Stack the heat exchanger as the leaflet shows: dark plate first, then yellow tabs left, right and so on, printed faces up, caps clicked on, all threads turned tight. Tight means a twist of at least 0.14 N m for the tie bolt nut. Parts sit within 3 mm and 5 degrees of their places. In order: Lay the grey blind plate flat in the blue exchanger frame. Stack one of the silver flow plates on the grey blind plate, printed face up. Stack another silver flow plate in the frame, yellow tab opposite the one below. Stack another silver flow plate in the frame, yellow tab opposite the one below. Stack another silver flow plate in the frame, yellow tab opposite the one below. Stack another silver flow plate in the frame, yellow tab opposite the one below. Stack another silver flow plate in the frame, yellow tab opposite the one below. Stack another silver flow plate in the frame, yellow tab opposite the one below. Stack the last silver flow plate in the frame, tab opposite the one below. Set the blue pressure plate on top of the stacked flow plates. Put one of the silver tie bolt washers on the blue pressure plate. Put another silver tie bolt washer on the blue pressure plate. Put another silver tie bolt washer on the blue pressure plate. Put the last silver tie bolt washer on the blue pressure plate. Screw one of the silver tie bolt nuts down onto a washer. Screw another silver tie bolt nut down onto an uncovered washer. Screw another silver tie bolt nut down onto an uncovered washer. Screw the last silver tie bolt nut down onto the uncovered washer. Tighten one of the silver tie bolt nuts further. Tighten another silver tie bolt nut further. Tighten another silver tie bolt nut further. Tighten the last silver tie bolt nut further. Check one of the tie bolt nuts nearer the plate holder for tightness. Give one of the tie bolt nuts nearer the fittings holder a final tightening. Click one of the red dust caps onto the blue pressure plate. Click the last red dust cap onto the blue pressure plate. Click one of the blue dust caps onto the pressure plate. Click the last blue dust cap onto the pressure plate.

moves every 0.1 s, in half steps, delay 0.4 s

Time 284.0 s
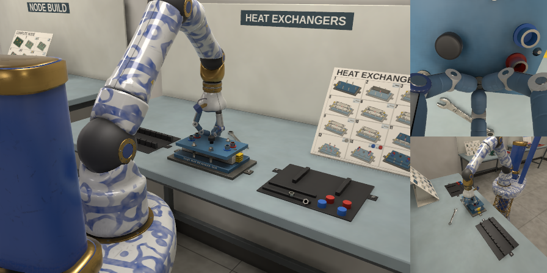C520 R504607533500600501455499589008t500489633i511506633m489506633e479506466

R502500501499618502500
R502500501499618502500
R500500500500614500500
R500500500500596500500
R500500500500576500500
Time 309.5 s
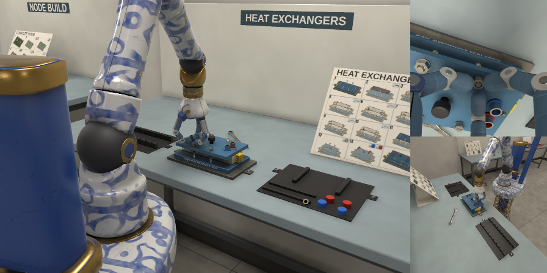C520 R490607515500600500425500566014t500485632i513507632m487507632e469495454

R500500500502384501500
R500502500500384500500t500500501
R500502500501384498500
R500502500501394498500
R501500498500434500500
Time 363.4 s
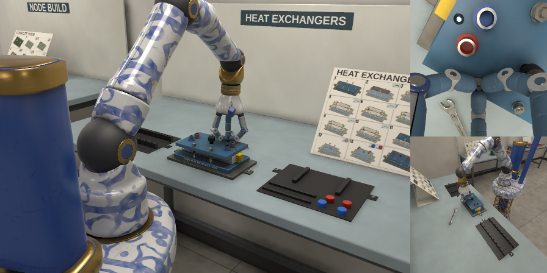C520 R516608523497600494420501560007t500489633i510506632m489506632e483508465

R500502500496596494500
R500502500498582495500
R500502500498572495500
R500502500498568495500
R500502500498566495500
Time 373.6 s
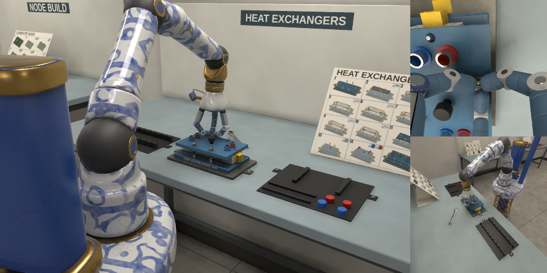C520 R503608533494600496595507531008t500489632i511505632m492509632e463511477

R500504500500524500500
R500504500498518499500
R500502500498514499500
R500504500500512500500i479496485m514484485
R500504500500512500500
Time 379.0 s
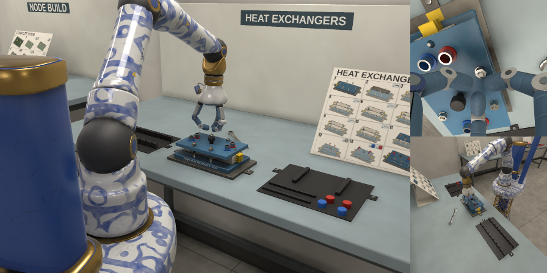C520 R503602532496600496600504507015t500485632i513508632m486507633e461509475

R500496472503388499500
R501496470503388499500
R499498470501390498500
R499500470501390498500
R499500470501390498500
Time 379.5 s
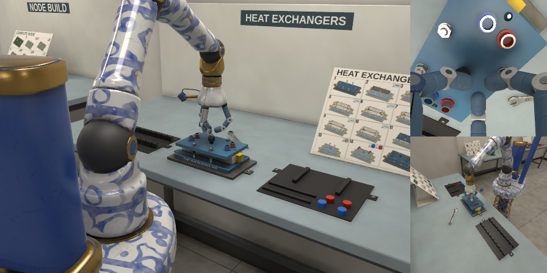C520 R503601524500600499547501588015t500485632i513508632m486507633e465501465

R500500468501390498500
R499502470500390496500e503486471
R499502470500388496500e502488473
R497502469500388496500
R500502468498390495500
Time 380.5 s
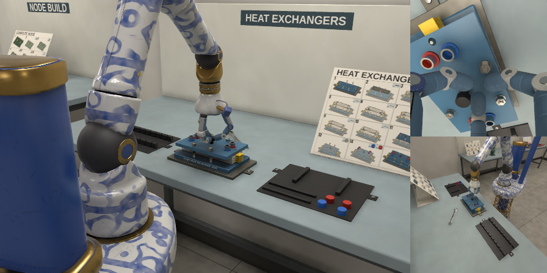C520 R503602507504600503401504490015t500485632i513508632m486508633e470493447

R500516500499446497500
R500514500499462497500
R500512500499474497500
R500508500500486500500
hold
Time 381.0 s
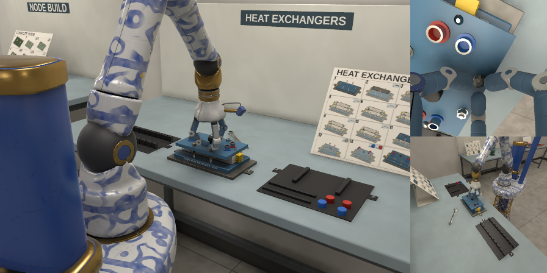C520 R503606505505600504436507424015t500485632i513508632m486508633e473493445

R500500500500500500500
hold
Rt500502500i499499500m502499500
Rt500505500i496497500m505498500
hold
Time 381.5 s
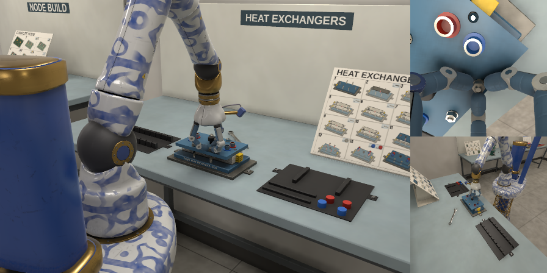C520 R503609505505600504450506414015t500485632i513508632m486508633e475494446

Rt500504500i496498500m500500499
Rt500501499i499499499m503498498
Rt500506496i492496494m510494493
Rt500509493i488493490m515491489
Rt500508494i489494492m513493491
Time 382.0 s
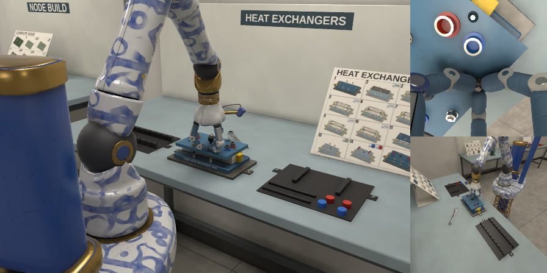C520 R503608505505600504450506414009t500488633i511506633m488507634e475494446

hold
Rt500508494i488493491m513492490
Rt500509494m514492490
R500502500500502500500
R500502500502538501500t500510493i487492489m515491488
R500502500505584504500i486492488m516491487
R500502500506612507500t500511492i485492487
R500502500506618507500i485491487m517490486
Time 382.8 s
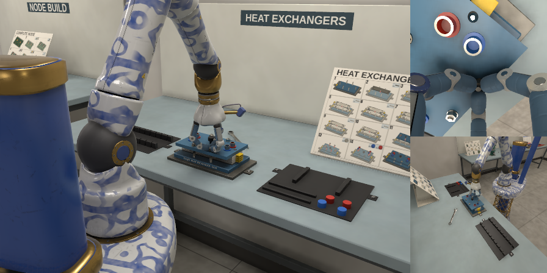C520 R503608505505600504449506414008t500489632i510506632m489506633e475494446

R500502500505618504500t500512491i484491486m518490485
R500502500505618504500m518489484
R502502501506618507500
R502502501506616507500
R502502501505590504500
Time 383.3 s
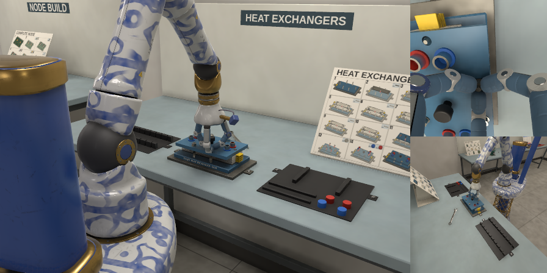C520 R502608505505600505402506480008t500489632i510506632m489506633e472493447

R502502501504558501500
R502502501502540501500i483490485
R502502501502534501500
R502502501502534501500
R502502501502534501500
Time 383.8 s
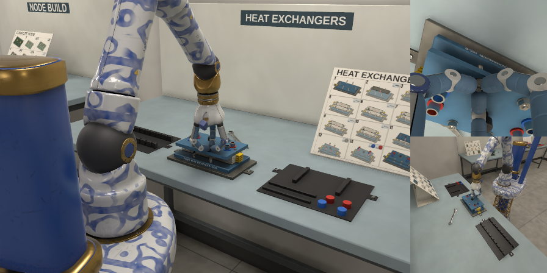C520 R502608505506600504426501567008t500489632i510506632m489507633e468493450

R502502501502526501500
R502502501502518501500
R502502501502514501500
R502502501502512501500
R504502501502512501500
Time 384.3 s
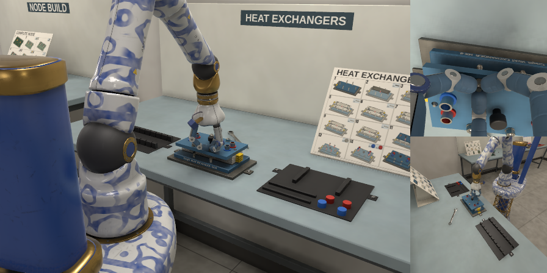C520 R502609505506600504450500586008t500489632i510506632m489507633e466493450

R504502501502512501500
R504502501500512500500
R502502501500512500500
R502502501502512501500
R502502501502512501500
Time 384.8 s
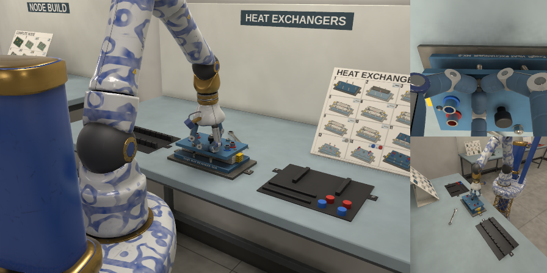C520 R502609505506600504460498591008t500489632i510506632m489507633e466493451

R502502501500512500500
R502502501500514500500
R502502501502514501500
R504502501502512501500
R504502501502512501500t500512492i482491484m518488483
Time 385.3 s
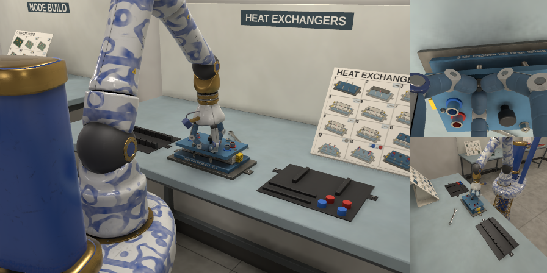C520 R502609505506600504469498595008t500489632i510506632m489507633e465493451

R502502501500512500500
R502502501500512500500
R502502501500512500500
R502502501502512501500
R502502501502512501500
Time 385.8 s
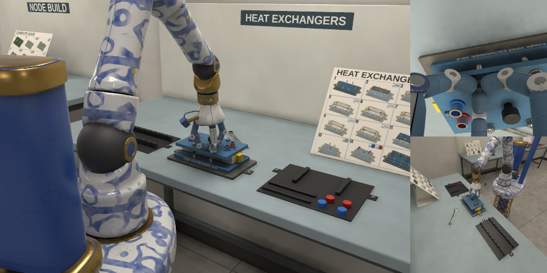C520 R502608505505600504479497598008t500489632i511506632m489507633e465493451

R504502501502512501500
R502502501500514500500
R502502501500514500500
R500500500500494500500
hold
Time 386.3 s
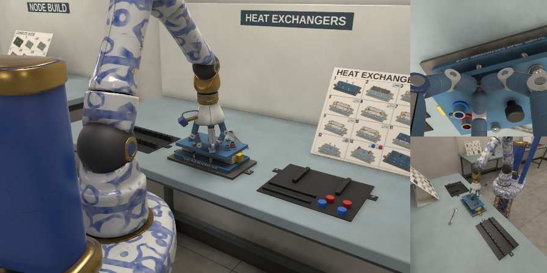C520 R502609505505600504488496599008t500489632i511506632m489507633e465494451

hold
hold
R502500501
Rt500506496i490495492m510493492
R502498501t500501500i499500500m501500500
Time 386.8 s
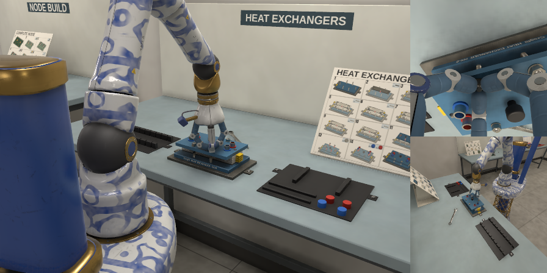C520 R502608505505600504489497599008t500489632i510506632m489507633e465494451

R500484500500498500500t500499500i501500500m499500500
R499462502500488500500t500498500i501501500m498501500
R487458510500476500500t500497500i502502500m497502500
R469474524500464500500t500497500i503502500
R454490535500456500500i502501500m499501500
R450502540500452500500t500498500
R456512534502456501500
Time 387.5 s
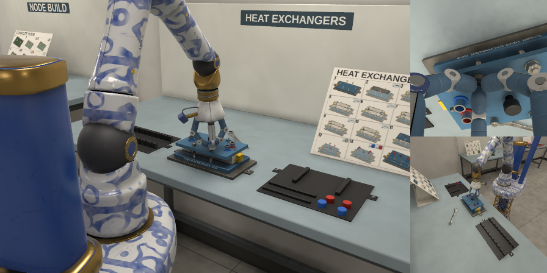C520 R502605505505600504485497599009t500488632i511506632m489507633e464492449

R472526521502464501500t500499501m500499500
R487532510500476500500
R497530503500486500500
R500520500
hold
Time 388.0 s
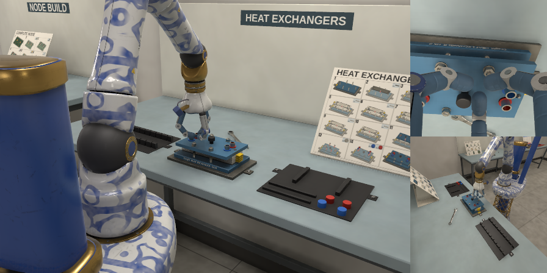C520 R491602513503600506449497586015t500485632i513508632m487508633e462493450

R500502500
hold
R500500500500498500500
hold
hold
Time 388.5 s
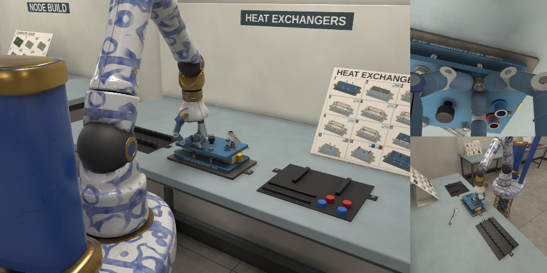C520 R490609515502600506439497579015t500484633i513508632m487508633e464494454

Rt500505500i496498500m505497500
hold
Rt500505500i499500500m505497500
Rt500502498i497498497m504498497
R500500500t500506494i490494492m510494491
Rt500509493i486492489m514492488
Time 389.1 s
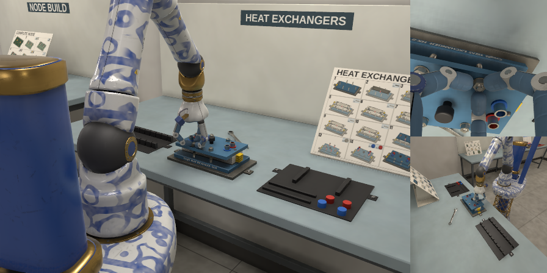C520 R490609515502600506438496579013t500485633i513507633m488507633e464494454

Rm513493490
Rm512493490
hold
hold
R500500500501540503500
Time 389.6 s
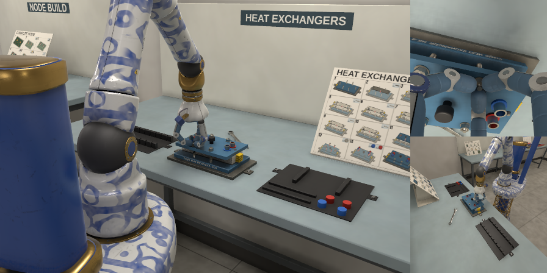C520 R490609515502600506438496579008t500489632i512506632m491505632e464494454

R500500500502578505500
R500500500502592507500i485492489m513493489
R500500500502588507500t500510493i484491488m515492488
R500500500502570505500t500512492i482491486m516491486
R500500500501546503500t500511492i483491486m515491487
R499500502501534503500t500510493i485492488m513492489
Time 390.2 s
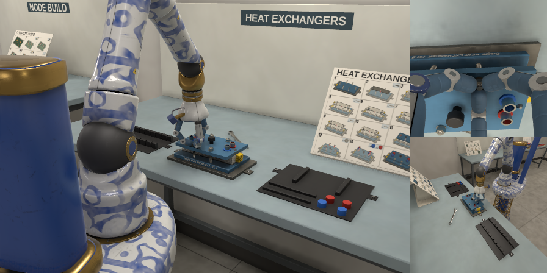C520 R490609515502600506471495595008t500489632i512506632m491505632e462494454

R499500502501532503500i484492487m514492488
R499500502501532503500t500512491i482491485m516491486
R499500502501534503500i481490484
R499500502502534501500
R499500502502532501500
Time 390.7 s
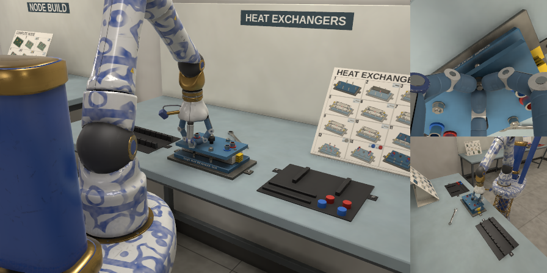C520 R490609514502600506522493597008t500488632i512506633m491505632e460495455

R499500502501524503500
R499500502499514502500
R499500502500512500500
R499500502500512500500
R499500502502510501500
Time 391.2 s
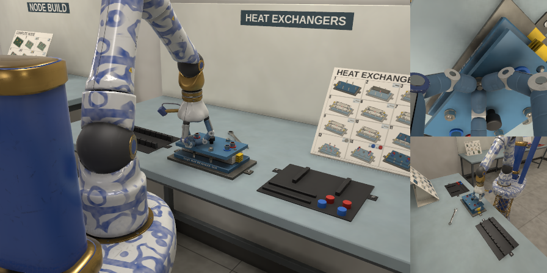C520 R490609514502600507550493587007t500488632i512506633m491505632e458495456

R499500502502510501500
R499500502500510500500
R499500502500510500500
R499500502502512501500
R499500502502512501500t500513490i480491483m516490486
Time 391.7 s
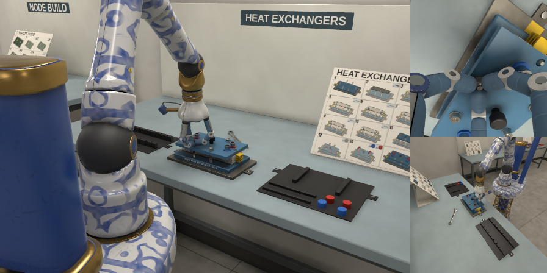C520 R490609514502600507559493581008t500488632i512506633m491505632e458495456

R499500502499510502500
R499500502499510502500
R501500503500512500500
R500500500500496500500
hold
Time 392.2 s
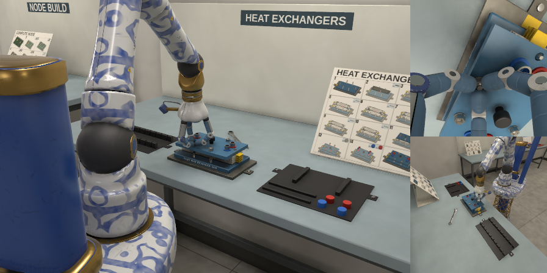C520 R490609514502600507567493574008t500488632i512506633m491506632e457495456

hold
hold
hold
R500498500t500507496i489495492m509494494
R500494500500498500500t500500501i499500500m501500500
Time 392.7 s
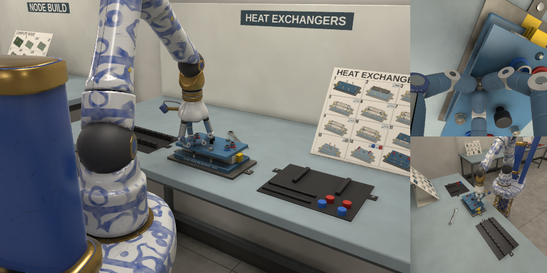C520 R490609514502600506567494574008t500488632i512506633m491506632e457495456

R500478500498490499500t500499500i501500500m499500500
R504464501498478499500t500498499i502501500m498501499
R522466509496462499500t500496499i503502500m496502500
R545476516494448500500t500497500i502502500m496502500
R571488528491434501500
R588494533488424502500
R590502534490422503500i499500499
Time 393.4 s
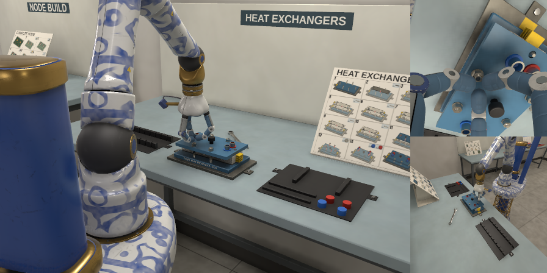C520 R490603514502600506558495581010t500487632i513506633m490506632e457494454

R581510528492428503500
R555522520494442504500
R526530510497456503500
R507530503499470502500
R501524498500484500500
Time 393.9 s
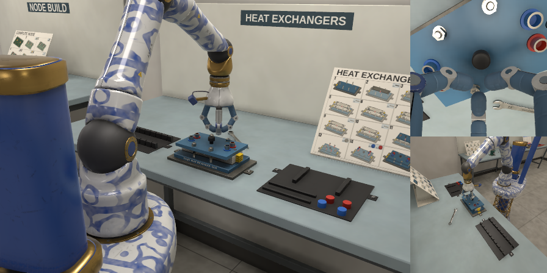C520 R511601522499600497497503600015t500485633i514508633m487508632e469501463

R500514500500492500500
hold
R500500500
hold
Rt500503500i498499500m502499500
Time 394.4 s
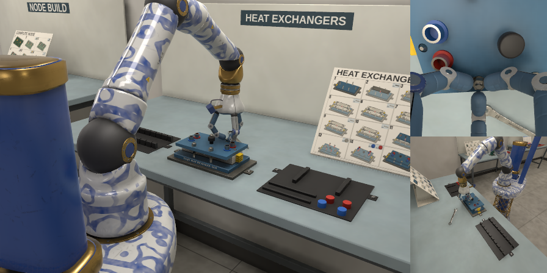C520 R516608523498600493467506594015t500485633i513508632m487508632e477508469

Rt500505500i496498500m504498500
Rt500505500
Rt500499500i496498500m504497500
Ri501500500m502499500
Rt500504497i495497496m504497496
Rt500506497m504498496
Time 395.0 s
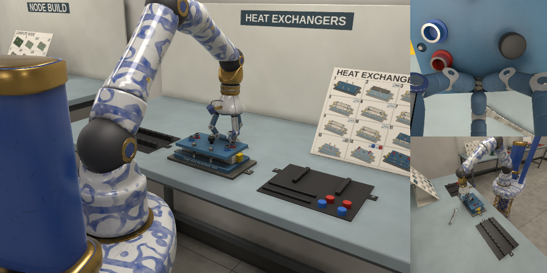C520 R516608523498600493466506594010t500487633i511507633m489507633e477508469

hold
Rt500504498
hold
hold
R500502500499536497500
R500502500498570495500
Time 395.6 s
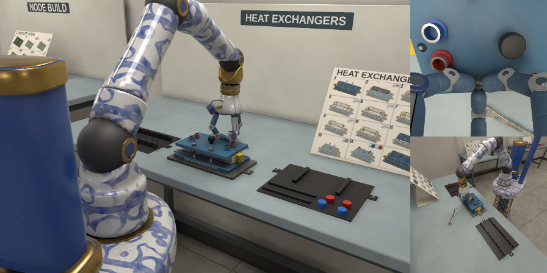C520 R516608523498600493466505594008t500488632i511507632m490506632e477508469

R498502499498584495500
R500502500498586495500
R499502502498586495500
R499502502498586495500
R499502502498586495500
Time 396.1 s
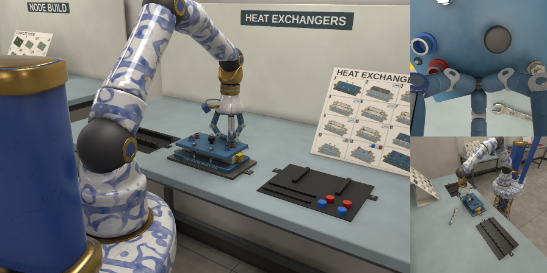C520 R516608523498600493498507600008t500488632i511506632m490506632e475508470

R499502502498588493500t500504498i495497497m505497497e474506516
R499502502498588493500i494497496m506496496
R499502502498582495500t500505498i493496496
R499502502500564496500t500506497i492496495m507495495
R500502500499546497500t500507496m508493494
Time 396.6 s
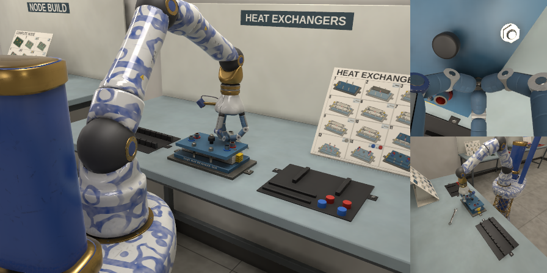C520 R516608523498600493570507571008t500488632i511506632m490506632e471509473

R500502500499536497500i490496494m508492493
R499504502499534497500t500508495i489496492m509491492
R499504502499534497500
R499504502499534497500t500509494i487496491m510490490
R499504502499534497500
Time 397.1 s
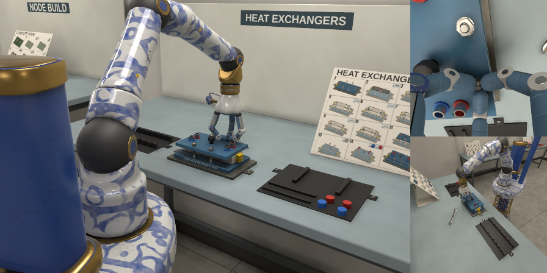C520 R516608523497600493598504520009t500488633i512505633m490508633e466511476

R500504500499532497500t500510494i486496490m511488489
R500502500501524498500
R500502500500516500500t500511493i484495489m513487487
R500504500500512500500
R500504500498512499500t500511492i482495487m514486486
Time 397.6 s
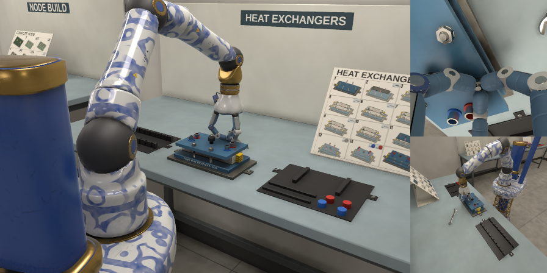C520 R516608523498600493599502489009t500488633i512505633m490508633e464512477

R500504500498512499500
R500504500500512500500t500512491i481495486m515485484
R500504500501512498500t500513491i480495485m515484483
R500504500500512500500
R500504500498512499500t500514490i479495484m516483482
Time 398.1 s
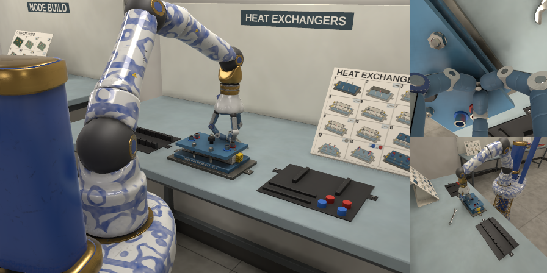C520 R516608523498600493597501476009t500488633i512504633m490508633e464512477

R500504500498512499500
R500504500500512500500
R500504500500514500500i478496484
R500504500499520497500
R500504500499528497500
